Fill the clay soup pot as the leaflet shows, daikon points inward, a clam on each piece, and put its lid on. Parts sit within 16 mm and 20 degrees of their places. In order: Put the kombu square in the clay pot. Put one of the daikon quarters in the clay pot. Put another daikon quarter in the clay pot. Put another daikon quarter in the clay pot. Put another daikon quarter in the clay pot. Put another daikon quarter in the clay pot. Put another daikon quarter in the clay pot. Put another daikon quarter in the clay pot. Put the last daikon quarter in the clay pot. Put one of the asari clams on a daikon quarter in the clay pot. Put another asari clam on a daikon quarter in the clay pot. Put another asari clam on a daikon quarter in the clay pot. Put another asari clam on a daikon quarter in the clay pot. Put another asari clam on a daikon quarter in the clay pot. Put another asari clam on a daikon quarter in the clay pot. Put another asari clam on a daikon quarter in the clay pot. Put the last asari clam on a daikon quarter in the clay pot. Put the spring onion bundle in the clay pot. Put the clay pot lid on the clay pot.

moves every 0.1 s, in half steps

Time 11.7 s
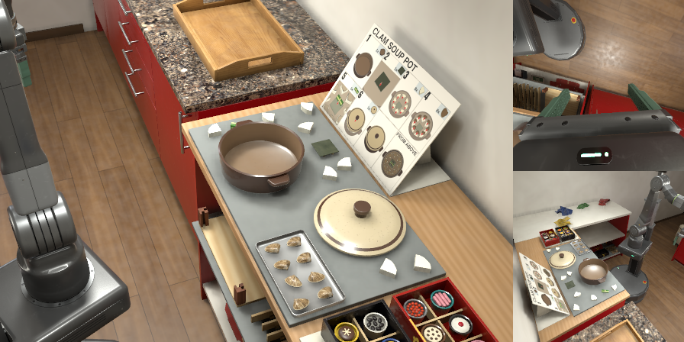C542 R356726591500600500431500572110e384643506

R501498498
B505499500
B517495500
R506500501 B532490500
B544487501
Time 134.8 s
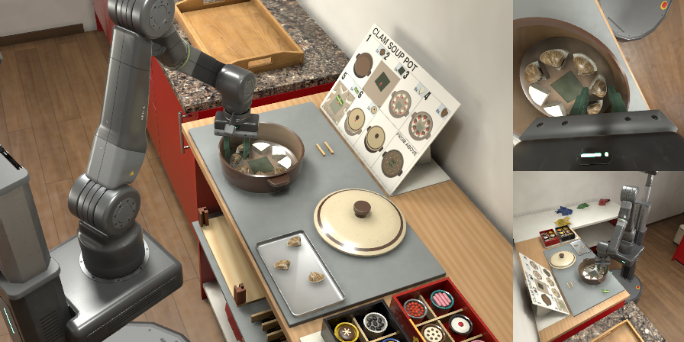C542 R495777578500600500400500509036e449650539

R517434461
R531446433500502500509
R542464409500504500500
R549480399500504500500
R552490394498504499500
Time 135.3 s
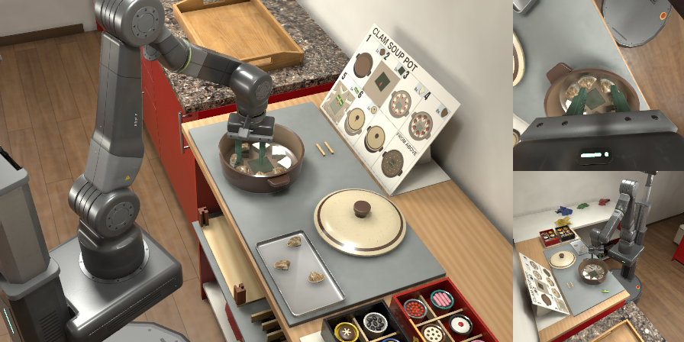C542 R506766558499600501401499512045e446645525

R552498394498504499500
R552504394498506499500
R553510392498506499500
R553512392499504497500
R552516394499504497500
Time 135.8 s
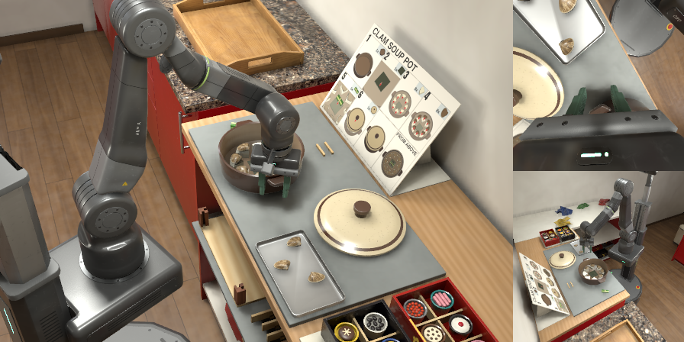C542 R520768529500600501401500516045e453645517

R549518399498504499500
R547520405498504499500
R540522419
R531524437498502499500
R517528466
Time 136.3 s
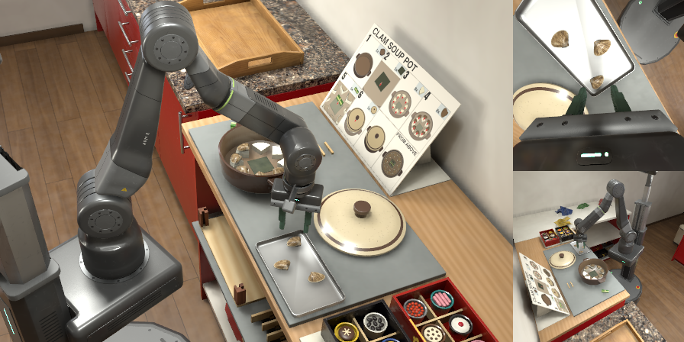C542 R531774508500600500402500519045e465649512

R505528489
R500518500
hold
hold
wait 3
R497498501
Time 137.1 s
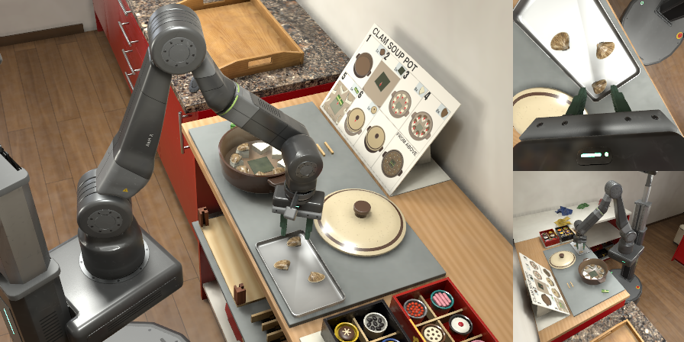C542 R531777507500600500402500519045e468650512

R496498503
hold
R497500501
hold
R498502499
R498520499
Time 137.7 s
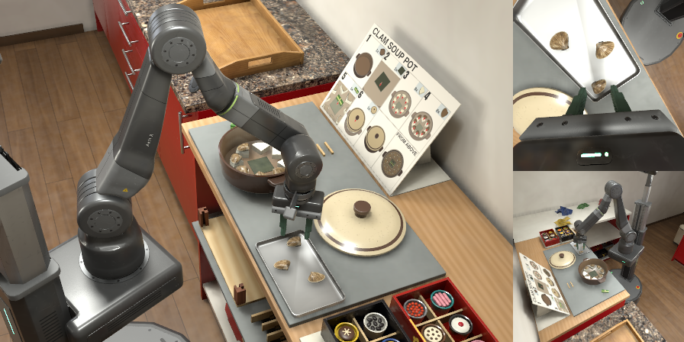C542 R531778508500600500402500519045e468651512

R496540500
R497542501
R499532502
R497516501
R497504501500502500500
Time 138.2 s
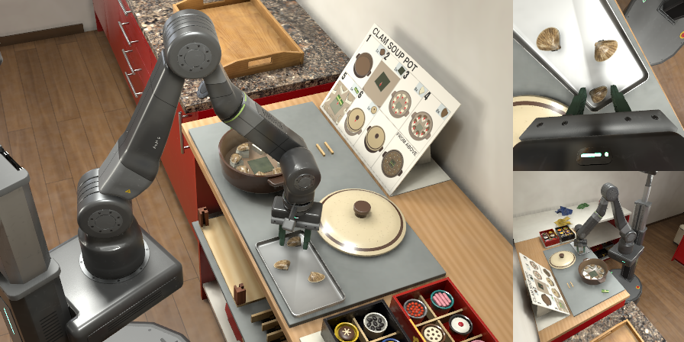C542 R531786508500600500402500519045e475654513

R498500499
R498500499500500500486
hold
hold
hold
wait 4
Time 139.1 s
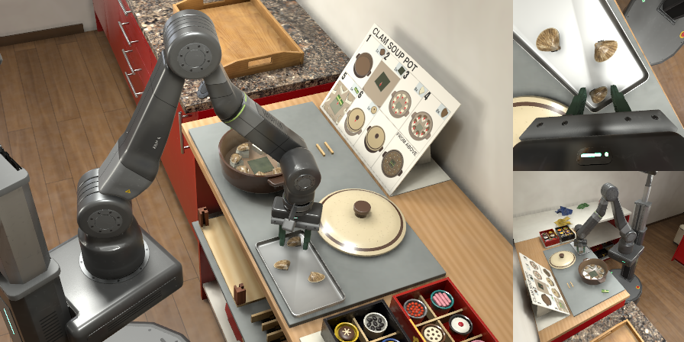C542 R531786508500600500402500520041e475654513

hold
hold
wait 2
R499462502500504500500
R498424508500512500500
R494400530501528498500
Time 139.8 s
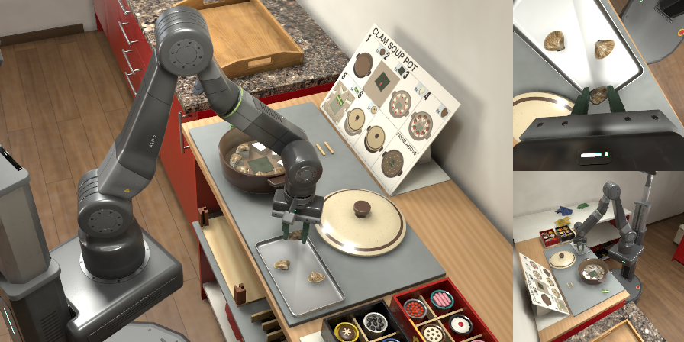C542 R531779508500600500403500523033e469651512

R490400557500544500500
R490420589500556500500
R488450610500562500500
R488478624502568501500
R487498627502574501500
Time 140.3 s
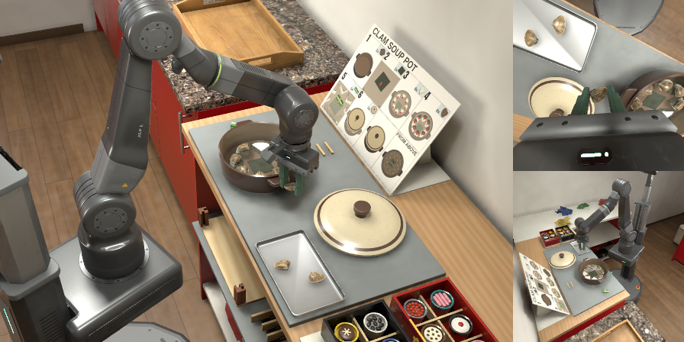C542 R528761532500600500427501569033e456646518

R486514629502576501500
R487524627502574501500
R488530625502572501500
R488536624502570501500
R487542621501562498500
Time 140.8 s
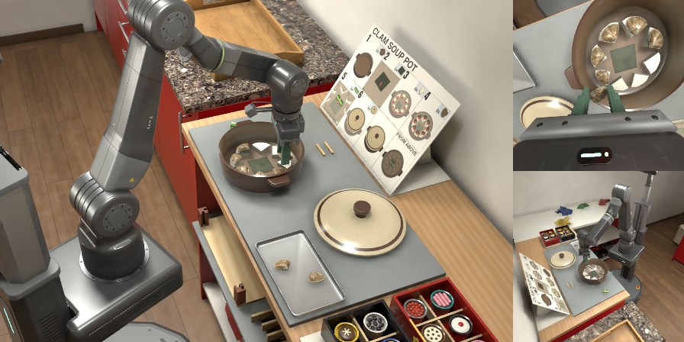C542 R525767566500600499487501599033e460651533

R488546615501552498500
R490544598502536501500
R492542576502522501500
R494540544503510499500
R498536517
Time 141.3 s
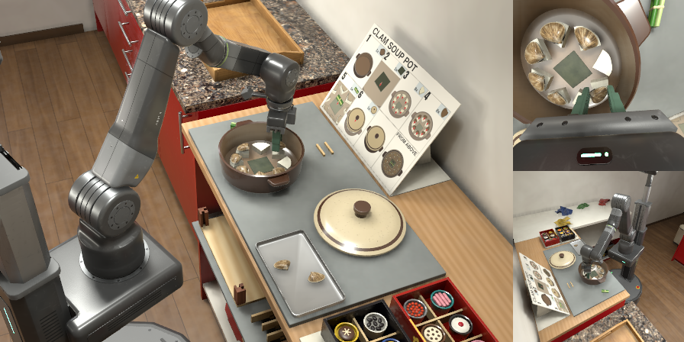C542 R522778590500600499517501599033e464659549

R499522502
hold
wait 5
R499498497
hold
hold
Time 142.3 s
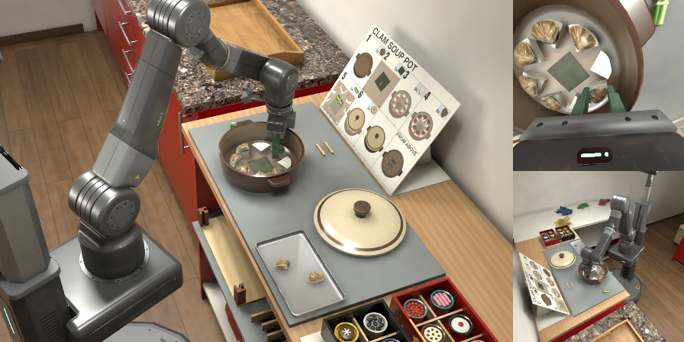C542 R522781590500600500517500599033e465661550

hold
R501500498500500500507
hold
hold
R498498499
hold
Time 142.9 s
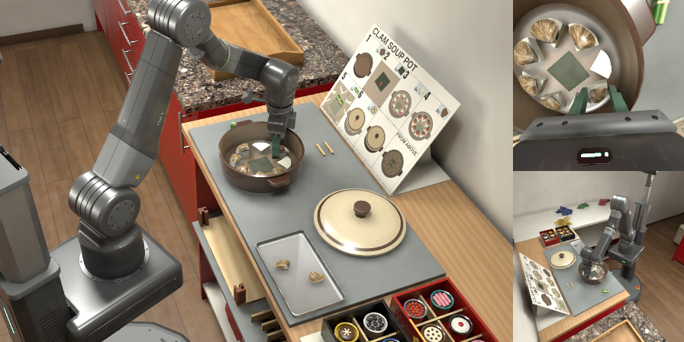C542 R522781590500600500517500599040e466661550

hold
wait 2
R498470495
R501442485
R506434452500498500500
R513444419500494500500
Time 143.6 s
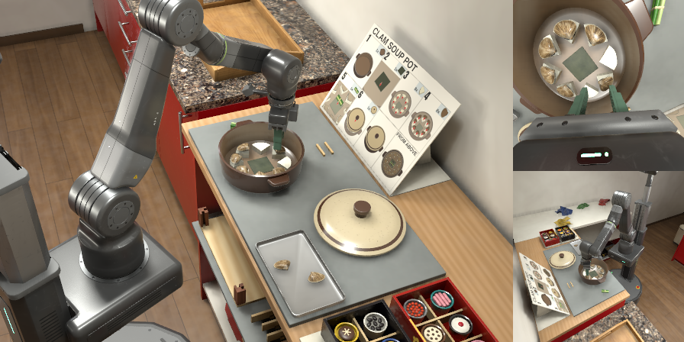C542 R524771583500600500516500599040e462656544

R517460397500492500500
R518474386500488500500
R518484382500486500500
R519490380498486499500
R519494380498486499500
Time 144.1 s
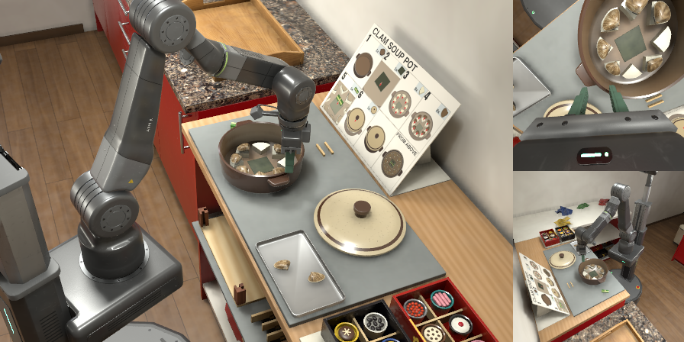C542 R529765552500600500504500600040e460650528

R517496379498484499500
R517500379497482501500
R519504380497482501500
R519506380500484500500
R519508380500484500500
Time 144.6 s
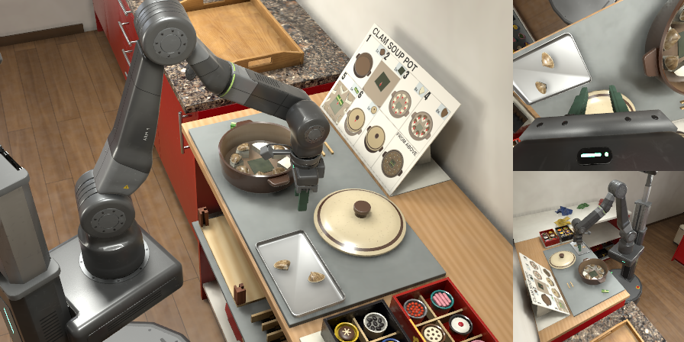C542 R535766520499600501488499599040e463649516

R519510380498484499500
R520512383498486499500
R518516386498488499500
R517520393498490499500
R514524409498492499500
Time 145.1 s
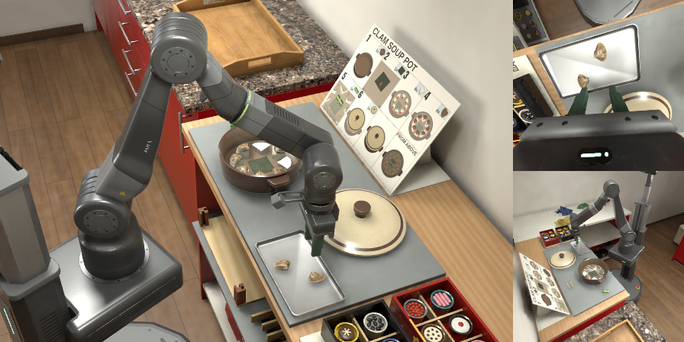C542 R540770490500600501477499597040e470651505

R511528432498494499500
R505532462
R500530487
R498518499
hold
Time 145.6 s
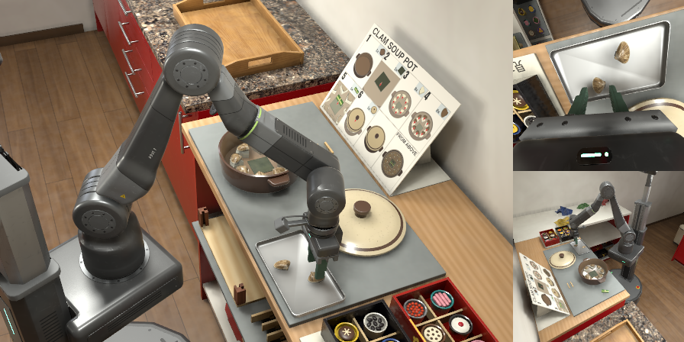C542 R542777482500600500475500597040e477654501

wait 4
R498498504
hold
hold
R497500501
hold
R497502501
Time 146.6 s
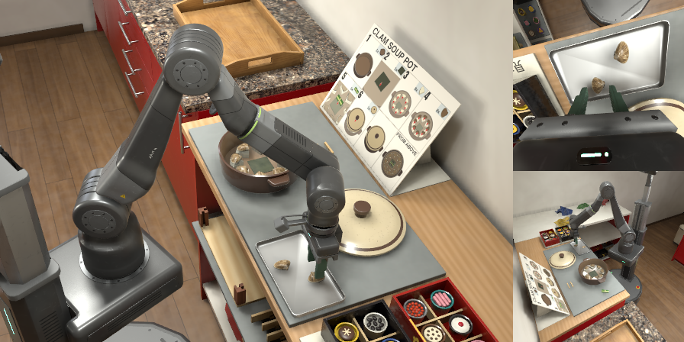C542 R541777483500600500475500597040e477654501

R497520501500498500500
R497538501
R498542499500498500500
R498532499
R497518501
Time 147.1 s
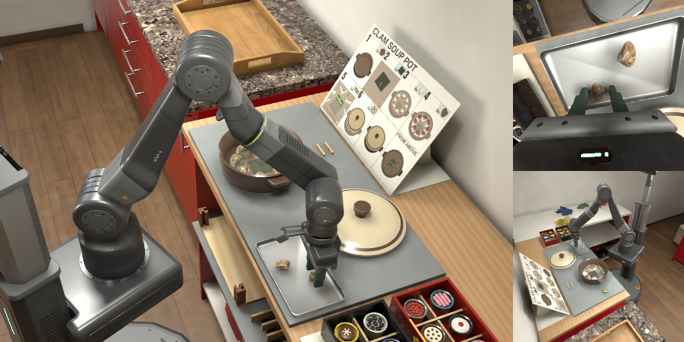C542 R541785483500600500474500596040e482658501

hold
hold
R497498501500500500487
hold
hold
hold
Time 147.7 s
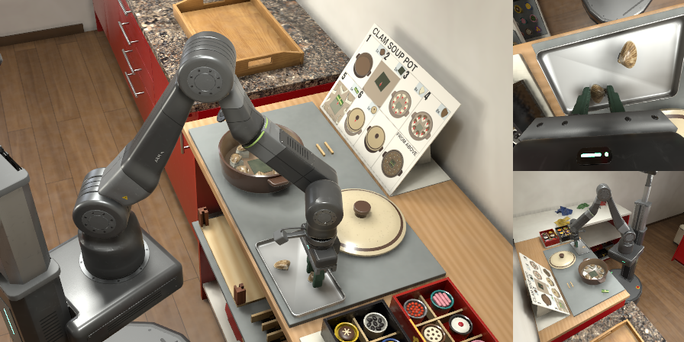C542 R541786483500600500474500596029e483658501

hold
hold
R497466512500498500500
R495434529500494500500
R490424562499484497500
R485432590500474500500
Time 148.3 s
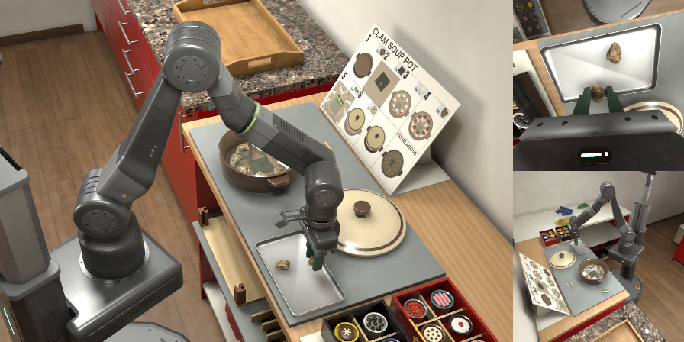C542 R540776489500600500468500595029e475653504

R482442609500468500500
R484452615500462500500
R482462618500458500500
R481470620502456501500
R481478624502454501500
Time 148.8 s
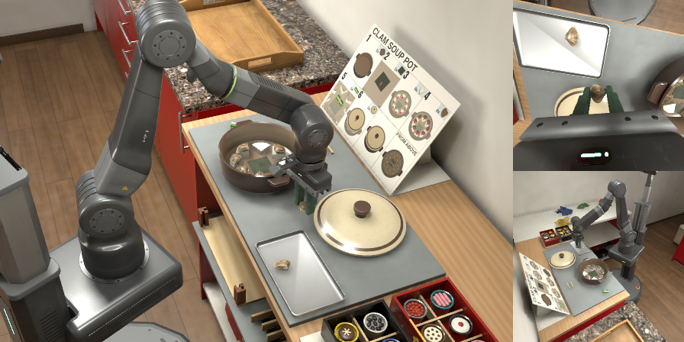C542 R536764520500600499437501578029e462648515

R481482624502454501500
R481488624500454500500
R481496624500454500500
R481506624502456501500
R482516623503458499500
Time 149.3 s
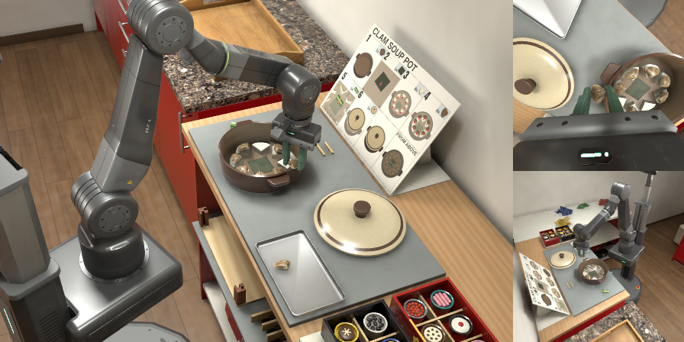C542 R530761554500600499410500544029e460649527

R484534615502464501500
R486550602502468501500
R492564572503476499500
R494568539503484499500
R496558513500492500500
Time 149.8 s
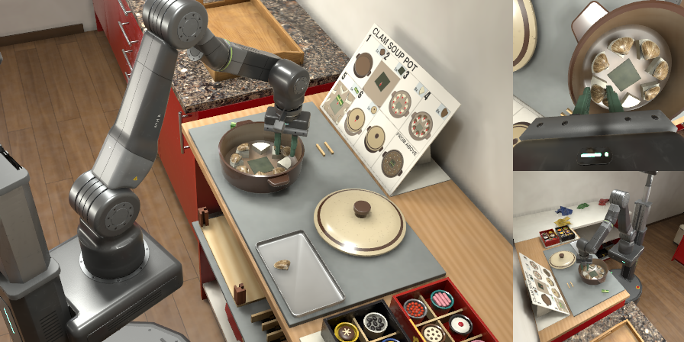C542 R527775577500600500402500519029e466657542

R499542502500496500500
R498522499
hold
hold
hold
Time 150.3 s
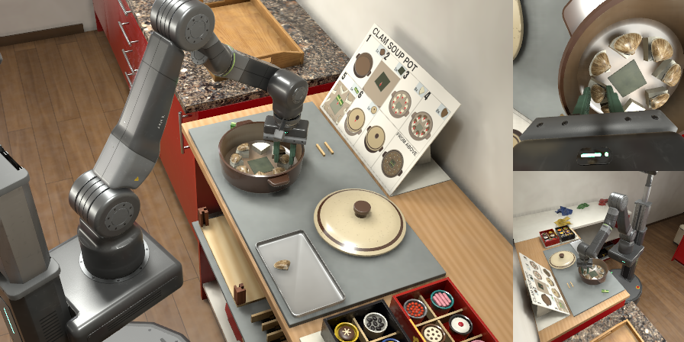C542 R527781577500600500402500518029e468659544

hold
hold
R499498497
R500498496
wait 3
R498500499500500500507
hold
hold
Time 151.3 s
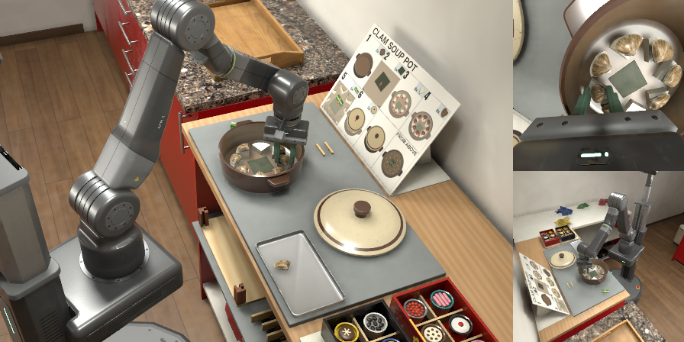C542 R527781577500600500402500518029e468659544

hold
hold
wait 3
R498460499500502500500
R499424493500506500505
R497408465501514498500
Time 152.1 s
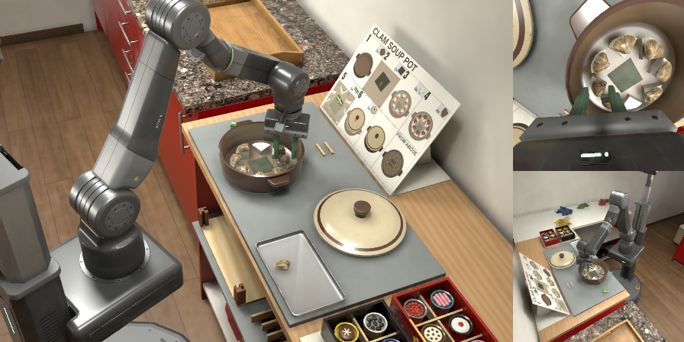C542 R527773577500600500402500520036e465656541

R496418436500524500500
R494440403500532500500
R494466381500540500500
R495488370500546500500
R493502369500548500500
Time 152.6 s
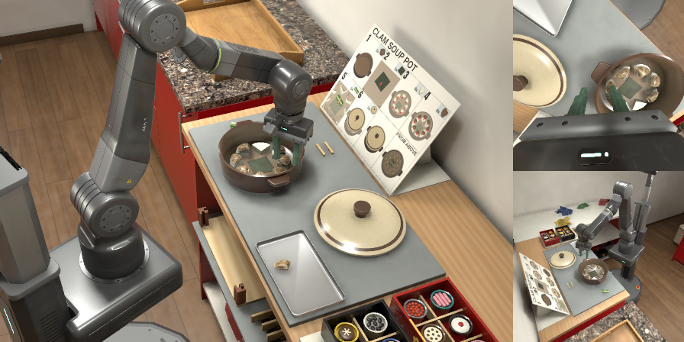C542 R526760550500600500413500550041e456647524

R493512369499550502500
R493518369499550502500
R494524372498548499500
R494528372498548499500
R493532374498544499500
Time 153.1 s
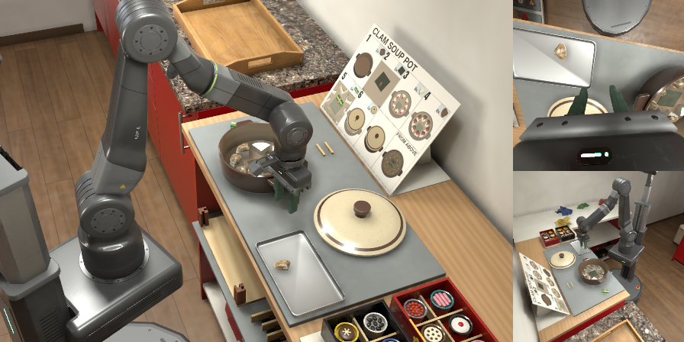C542 R525765516500600501444499583041e455646512

R494534381497538501500
R495534397497528501500
R496534418498520499500
R497536452498510499500
R498534481498504499500
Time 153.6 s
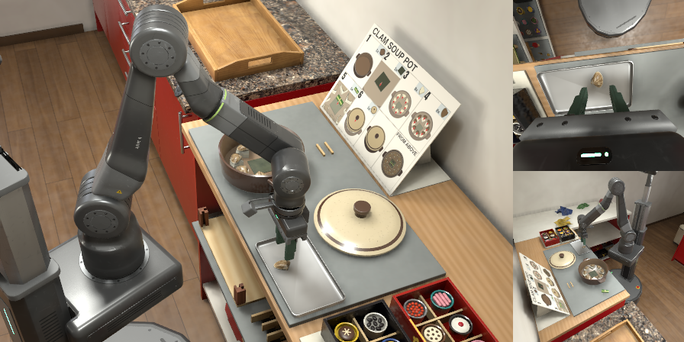C542 R524774491500600500465500594041e463648505

R497522496
hold
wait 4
R499500502
hold
R499498502
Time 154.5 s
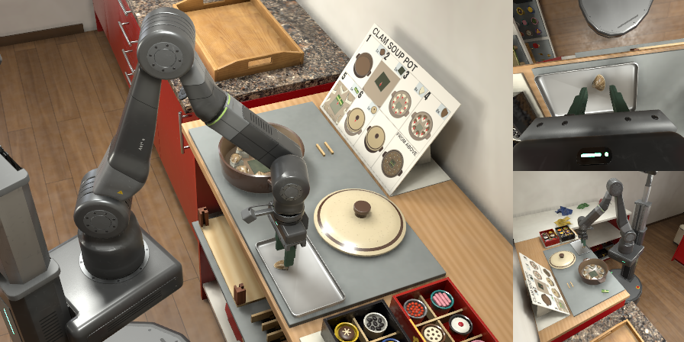C542 R524777491500600500466500594041e465649505

hold
hold
R499522502500496500500
R500542500500494500500
R500544500
R500532500500498500500
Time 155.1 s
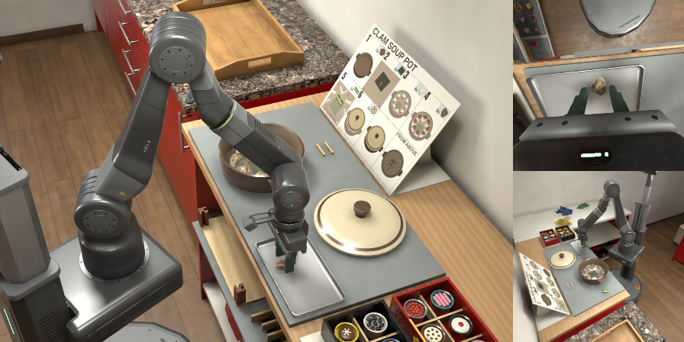C542 R525784491500600500463500593041e471651505

R497518501
hold
hold
R497498501500500500486
hold
hold
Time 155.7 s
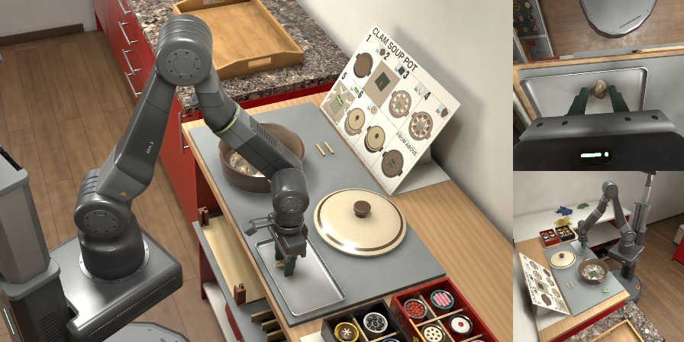C542 R525786491500600500463500593041e473652505

hold
hold
hold
R497468510
R496436527500502500500
R492428563500506500500
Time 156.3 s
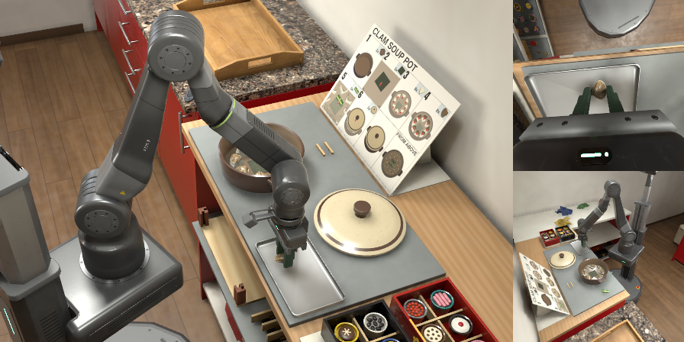C542 R524780494500600500463500593029e467649506

R488438597500508500500
R487452616500510500500
R486464624500512500500
R485474626502514501500
R484480628502514501500
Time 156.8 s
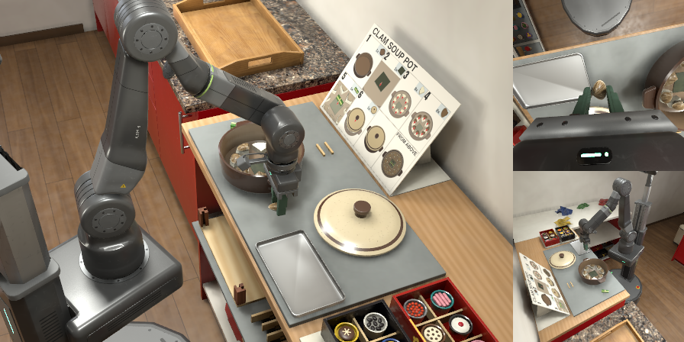C542 R521768524500600499473501596029e454645515

R486486629502514501500
R485492631503516499500
R485496631502516501500
R485500631502516501500
R487506632500514500500
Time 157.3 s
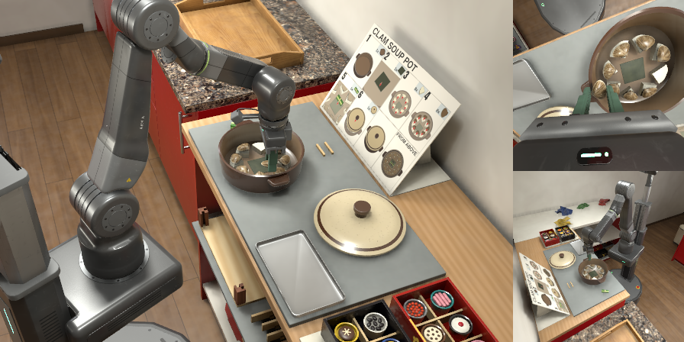C542 R517765558500600499487501599029e453647527

R486514629500514500500
R486524624503512499500
R487532616503510499500
R489544595502508501500
R492552567502506501500
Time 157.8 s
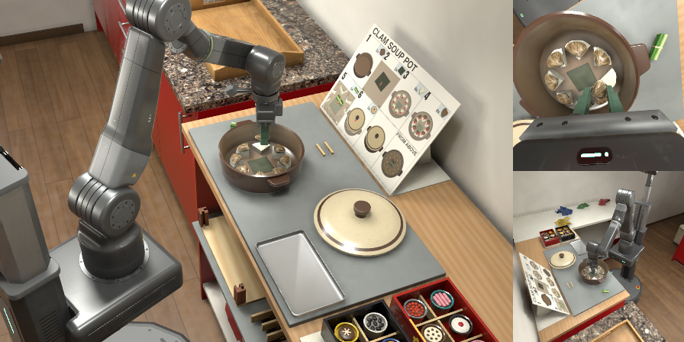C542 R513773590500600499497501600029e457655545

R497550534
R497540510
R498522499
hold
hold
hold
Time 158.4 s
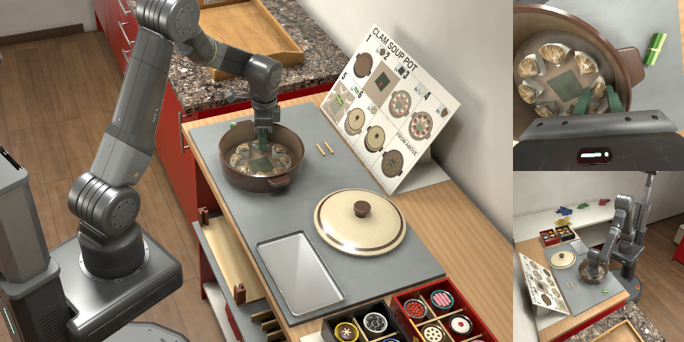C542 R512781594500600500498500600029e460659552

hold
R499500497
R500500496
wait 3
R498498499500500500507
hold
hold
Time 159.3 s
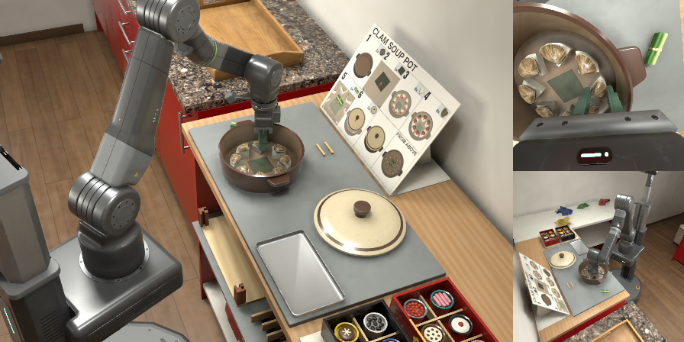C542 R512781594500600500498500600033e460659551

hold
hold
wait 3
R501464498
R497428501500502500500
R488406516500506500500
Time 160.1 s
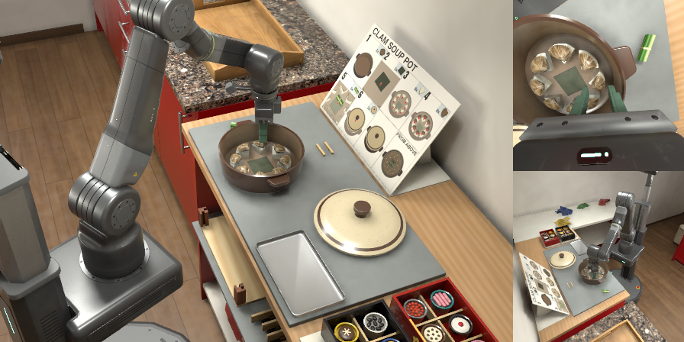C542 R512771595500600500499500600036e458656548

R476406535500512500497
R459432565500518500500
R444470586500520500500
R443516590500520500500
R450550580502520501497
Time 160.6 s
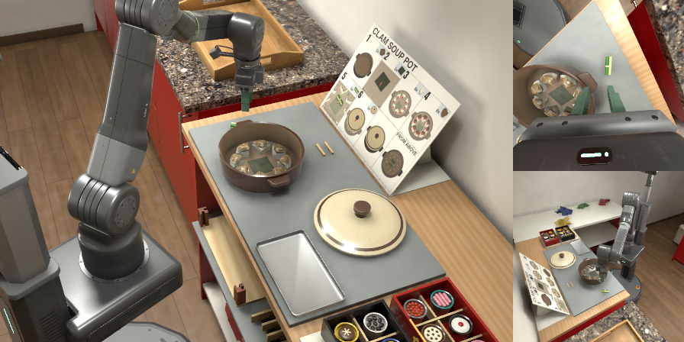C542 R500763614500600499516501599030e450655551

R466568555502516501500
R481570526502510501500
R492558507
R497540501500502500500
R499520497
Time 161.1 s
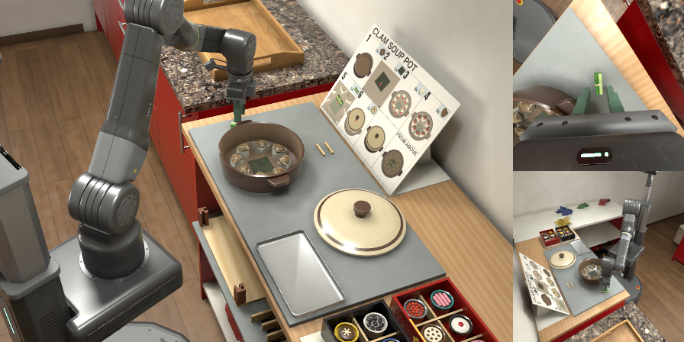C542 R496778620500600499523501597030e451662562

hold
hold
hold
R501520498
R498540499
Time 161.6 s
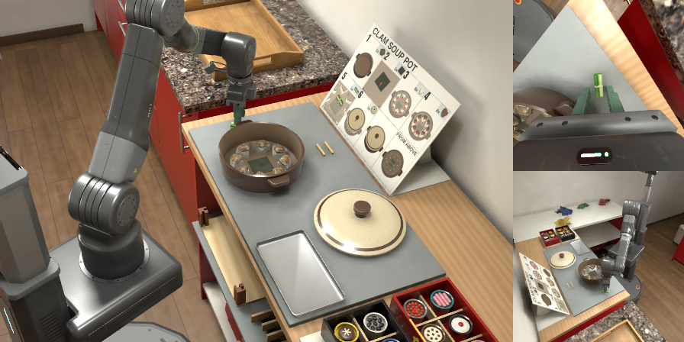C542 R496781620500600499523501597030e452663563

R498544499
R499532497
R499518497
hold
hold
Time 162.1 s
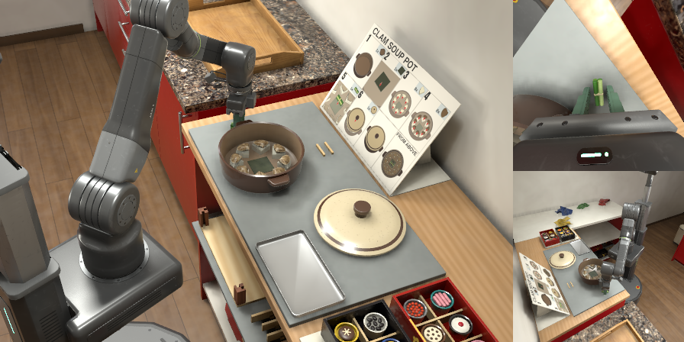C542 R496787620500600499523501597030e453666567

R501496498503500499497
hold
R499498497500500500500
R499500497500500500497
hold
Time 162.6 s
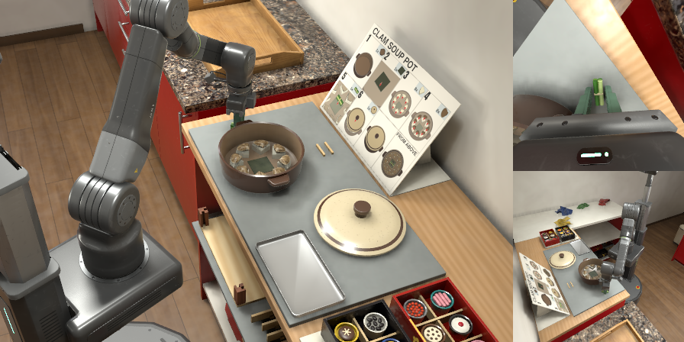C542 R496787620500600500523500597024e453666566

R499498497500500500497
hold
R500498500500500500497
hold
R499498497500500500497
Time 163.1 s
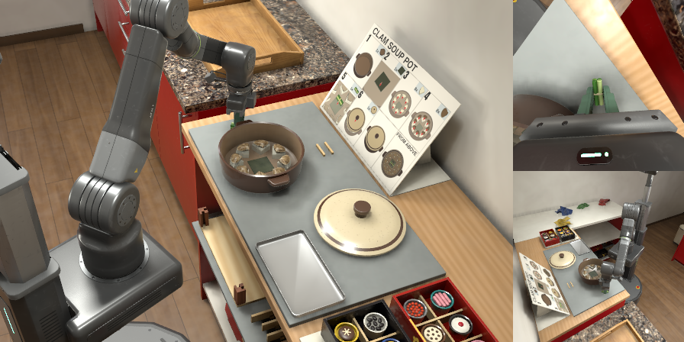C542 R496787620500600500523500597017e453666567

R499498497
hold
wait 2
R499466497500494500500
R501432494500484500500
R503410484500460500500
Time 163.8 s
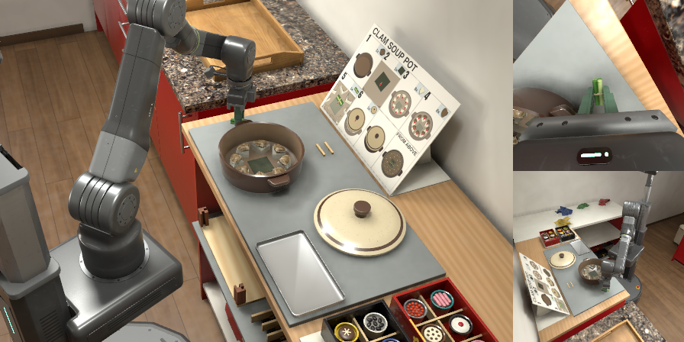C542 R496780620500600500518500598017e452663563

R508408475500438500500
R512418466500428500500
R515436456500426500500
R517454446500426500500
R519470438500426500500
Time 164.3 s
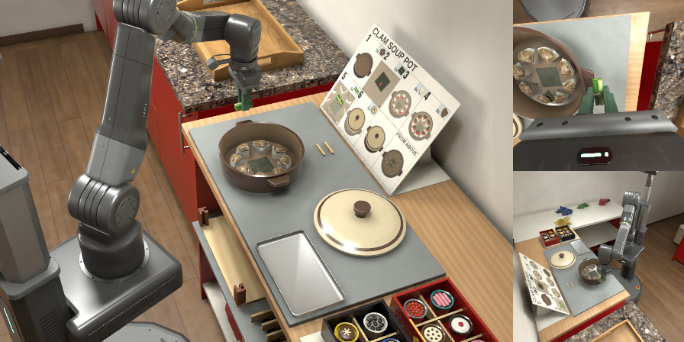C542 R500761610500600500455500589017e449654549

R522486437500426500500
R522498437498426499500
R520508436498426499500
R520518436500426500500
R519528438500426500500
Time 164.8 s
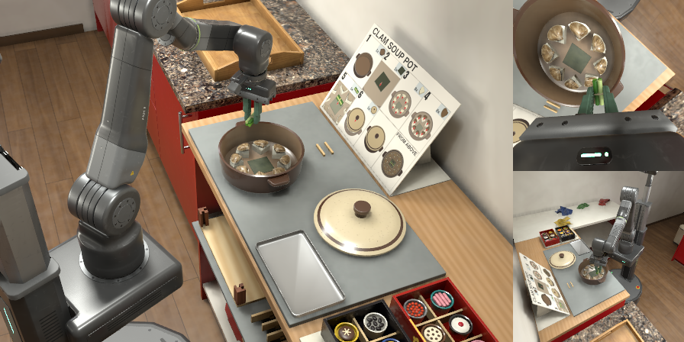C542 R506762593500600500408500540017e450651541

R520536441498426499500
R519548443498424499500
R518560446500426500500
R513566460501438498500
R506564474501452498500
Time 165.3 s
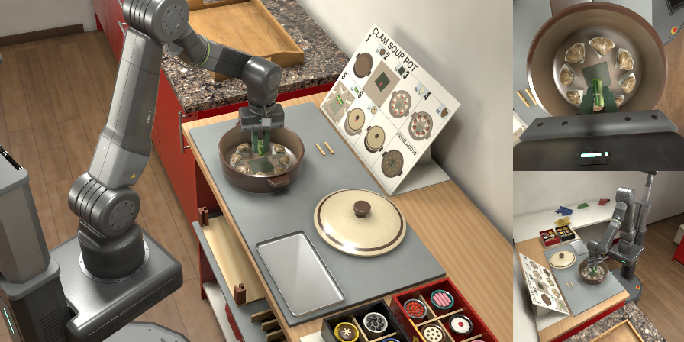C542 R511776580500600500403500475017e457653541

R503552486500472500500
R501538494500488500500
R498520499
hold
hold
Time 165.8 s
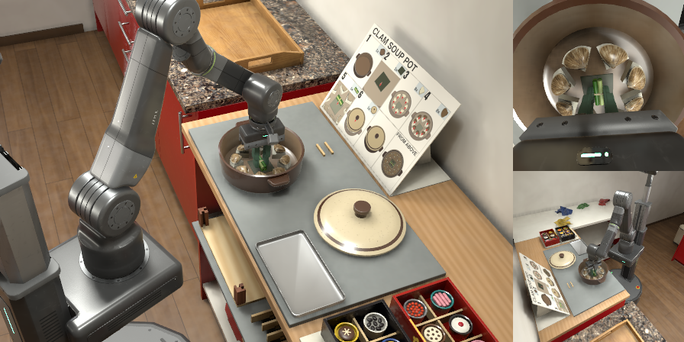C542 R511785578500600500407500462017e461656545

hold
hold
R499498497500500500509
hold
hold
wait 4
